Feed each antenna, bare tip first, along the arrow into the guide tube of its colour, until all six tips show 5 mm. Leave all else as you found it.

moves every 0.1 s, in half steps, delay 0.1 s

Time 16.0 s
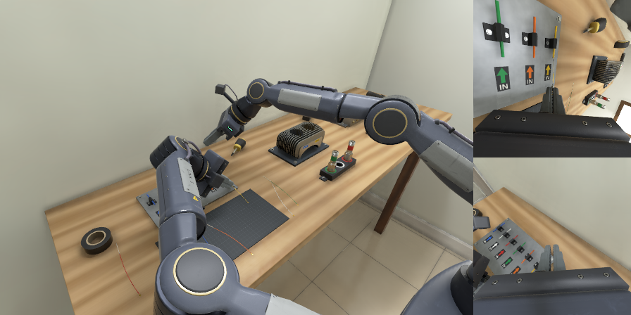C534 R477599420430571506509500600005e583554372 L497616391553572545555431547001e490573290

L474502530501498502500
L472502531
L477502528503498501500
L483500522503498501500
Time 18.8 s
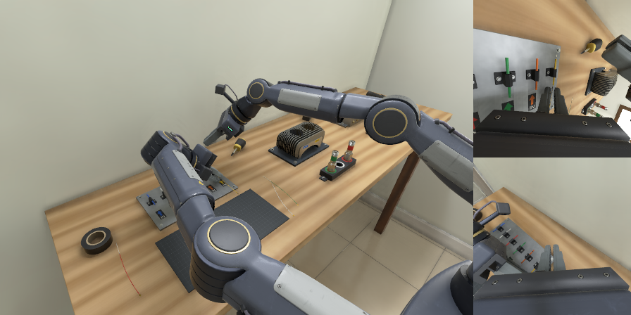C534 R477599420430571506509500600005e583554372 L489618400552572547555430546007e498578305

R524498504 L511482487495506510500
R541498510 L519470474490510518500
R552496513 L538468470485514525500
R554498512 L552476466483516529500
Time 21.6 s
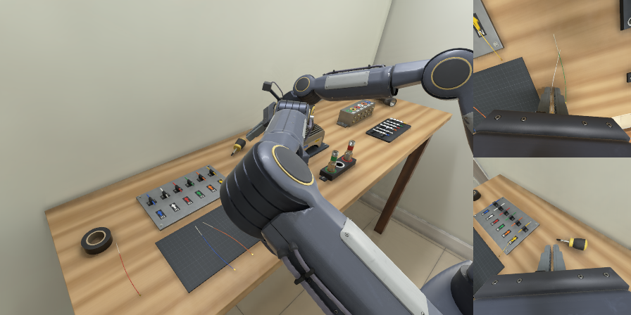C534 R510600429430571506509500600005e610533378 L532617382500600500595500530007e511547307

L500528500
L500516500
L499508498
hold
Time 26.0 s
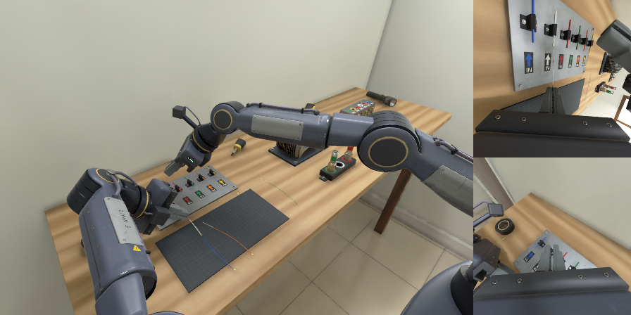C534 R456600384430571506509500600005e571556351 L470616361553572545556430545001e484575270

hold
hold
hold
hold
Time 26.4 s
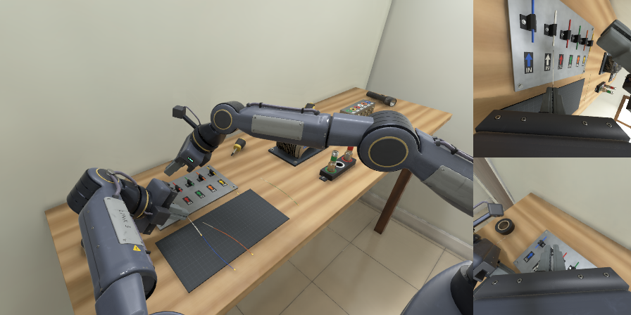C534 R456600383430571506509500600005e571556351 L470616361553572545556430545001e484575270

hold
R506498499
hold
R504496500
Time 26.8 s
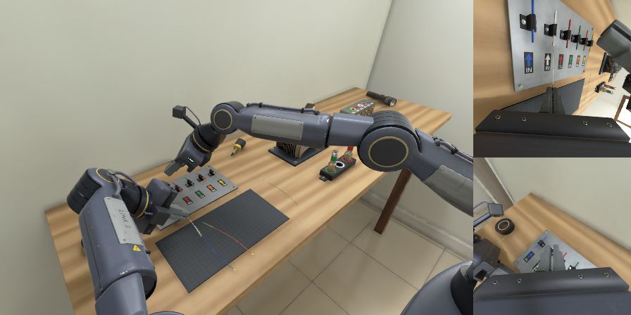C534 R456600383430571506509500600005e571555351 L470616361553572545556430545001e484575270

hold
hold
hold
hold
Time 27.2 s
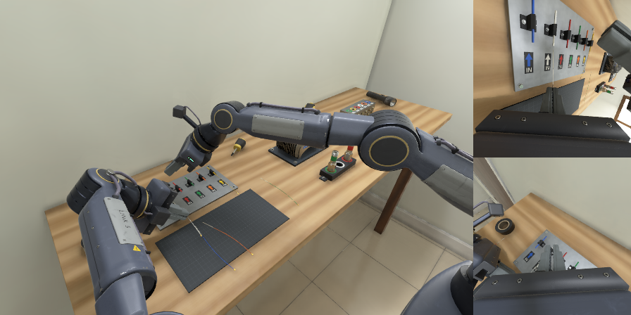C534 R456600384430571506509500600005e571555351 L470616361553572545556430545001e484575270

hold
hold
hold
L501498502
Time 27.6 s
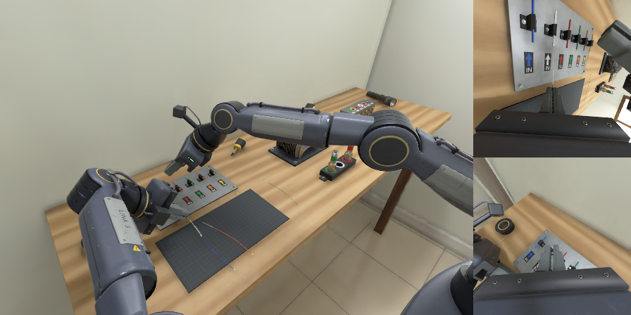C534 R456600384430571506509500600005e571555351 L470616361553572545556430545001e484575270

L499498503
L498498504
L499496505
L499496505
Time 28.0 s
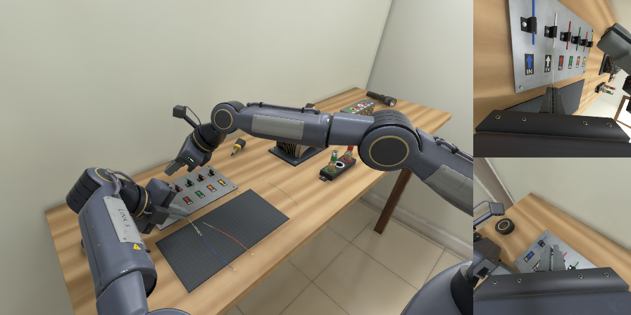C534 R456600384430571506509500600005e571555352 L469616362553572546556430545001e484576271

L499498505
hold
hold
hold
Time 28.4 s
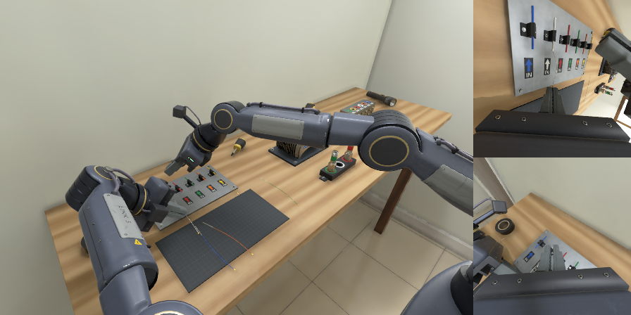C534 R456600384430571506509500600005e571555351 L468616363553572545556430545001e485576273

hold
hold
hold
hold
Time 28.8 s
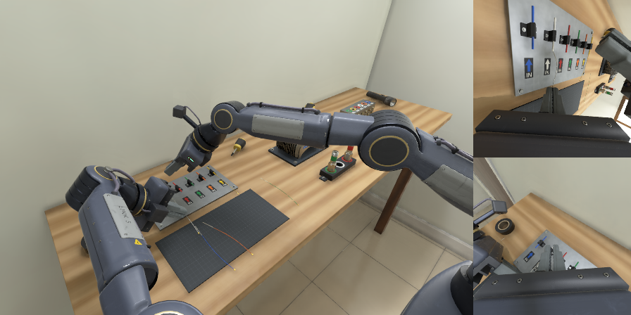C534 R456600384430571506509500600005e571555351 L468616363553572545556430545001e485576273

hold
L506498494
L510498489
hold
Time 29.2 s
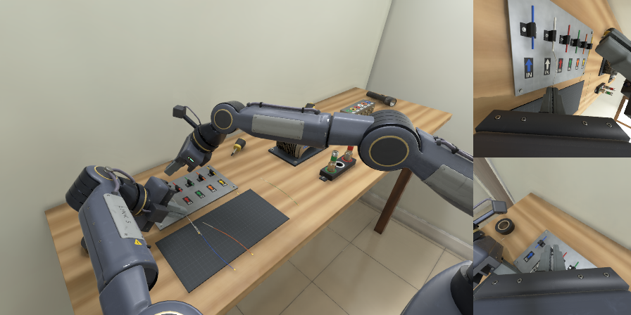C534 R456600384430571506509500600005e571555351 L469616363553572545556430545001e484576272

hold
hold
L504498500
hold
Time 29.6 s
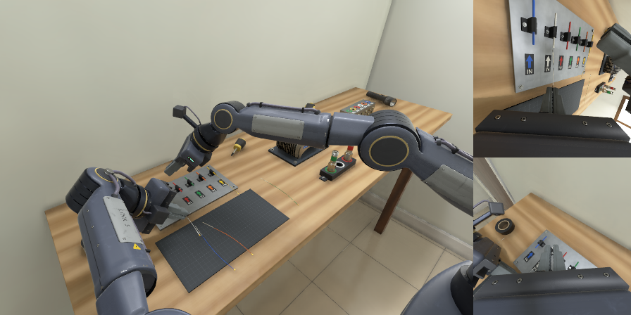C534 R456600384430571506509500600005e571555352 L469616362553572546556430545001e484575271

hold
hold
hold
hold
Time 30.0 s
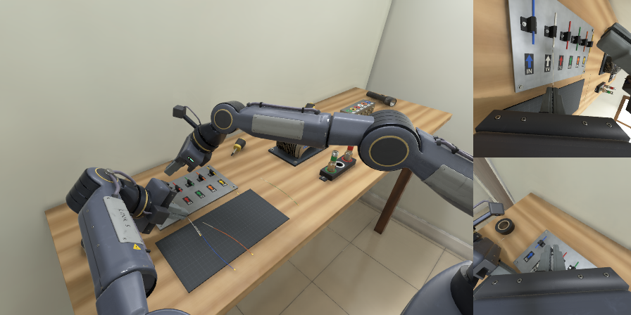C534 R456600384430571506509500600005e571555351 L469616361553572546556430545001e484575271

hold
hold
L504504500509498506500
L505510501516496514500
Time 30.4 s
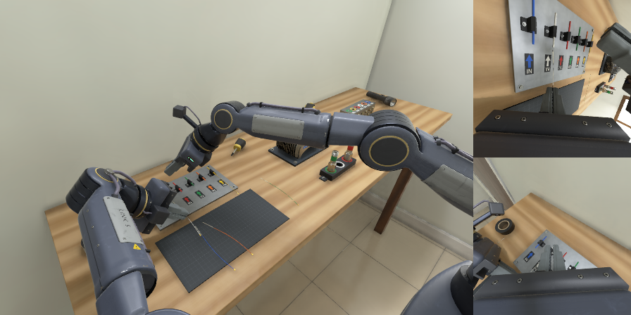C534 R456600384430571506509500600005e571555351 L469616361553572546556430545001e484575271

L505508497512496512500
L503502498505498504500
hold
hold
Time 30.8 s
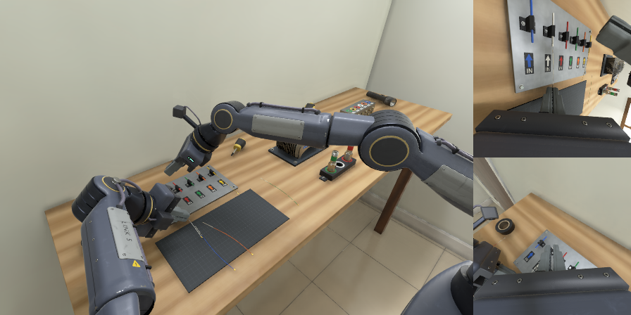C534 R456599383430571506509500600005e571555351 L470618361547571552559431542001e483576264

hold
L503498501
L502498503
L500498504
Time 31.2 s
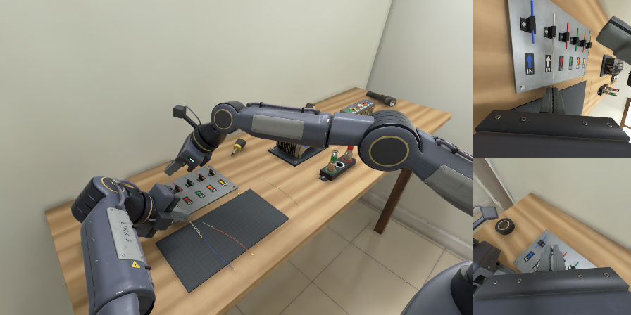C534 R456600384430571506509500600005e571555352 L470618361547571552559431541001e483576264

L499498505
L496498505
L497498507
hold
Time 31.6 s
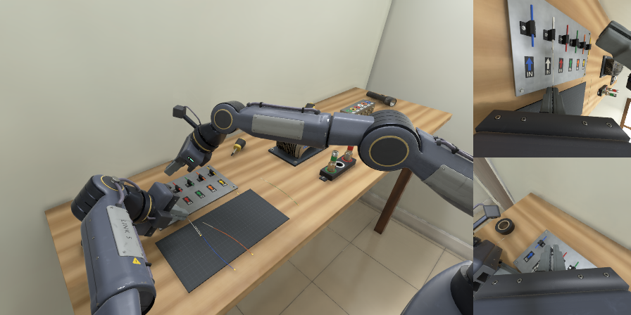C534 R456600384430571506509500600005e571555351 L469618363547571552559431541001e483576266

hold
hold
L498498504495500503500
L493498511487500506500
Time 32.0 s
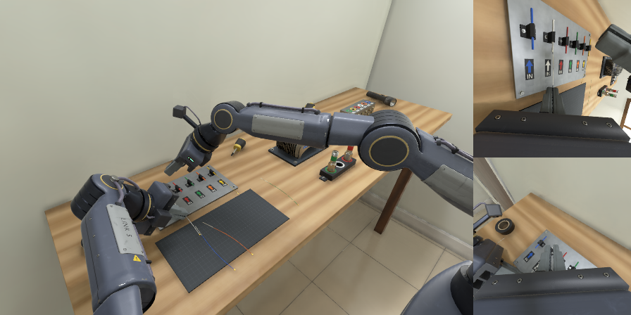C534 R456600384430571506509500600005e571555351 L469618363547571552559431541001e483576267

L486496520485500507500
L480496524486498508500
L474498530487496510500
L473498533490496511500
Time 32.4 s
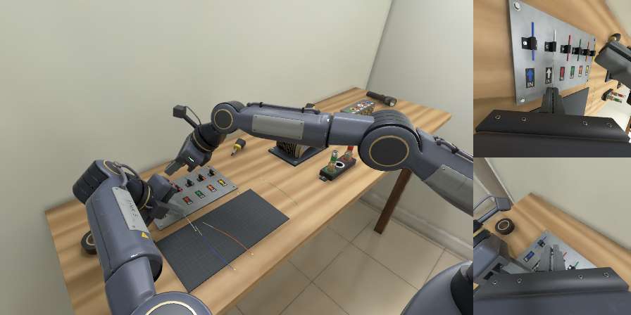C534 R456600384430571506509500600005e571555352 L465618367544578545562437548001e485574276

L478500530490496511500
L483500522490496511500
L491496512
L498498504498498504500
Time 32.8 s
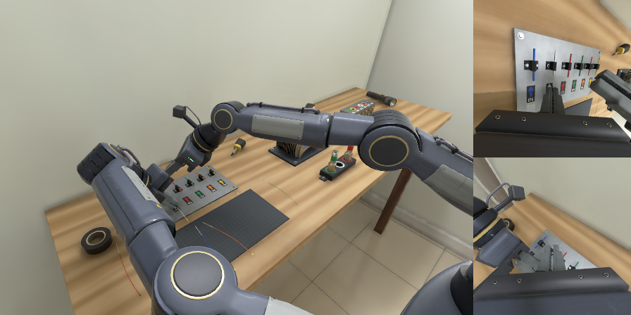C534 R456600384430571506509500600005e571555351 L460618373537584541564445554001e490574290

hold
hold
hold
hold
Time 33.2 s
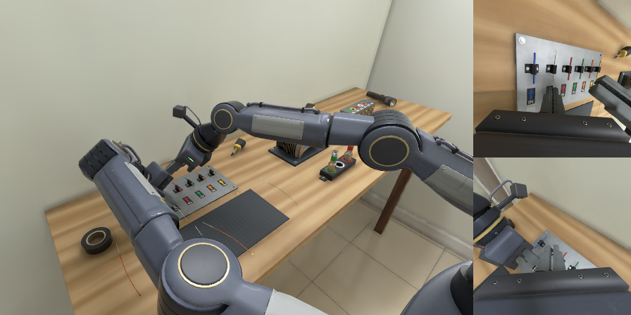C534 R456599384430571506509500600005e571555351 L459618373536585540565447555001e491573292

hold
L505498497
L507498496500500500508
hold
hold
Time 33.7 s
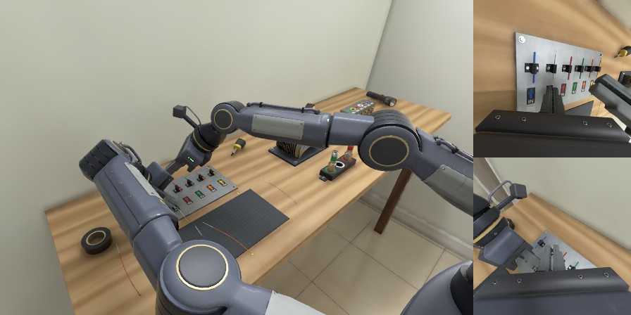C534 R456600384430571506509500600005e571555351 L459618373536585540565447555001e490573291

hold
hold
hold
hold
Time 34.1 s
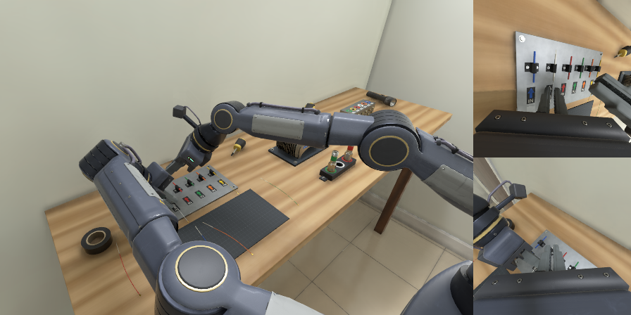C534 R456600384430571506509500600005e571555351 L460618373536584540565447555007e490573290

hold
L505498497
hold
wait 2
R509498499 L514478480494500509500
